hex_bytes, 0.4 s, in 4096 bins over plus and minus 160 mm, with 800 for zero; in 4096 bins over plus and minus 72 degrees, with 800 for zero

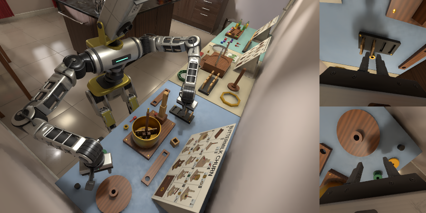R -168 699 221, 0 100 0, -95 0 -31, 58. L 247 700 620, 21 93 31, -83 0 56, 20. Base. Camera 1581, 9 74 66, 99 -12 0

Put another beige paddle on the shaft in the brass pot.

8008008008008008007827FE8019B780680C7FFD25800800800
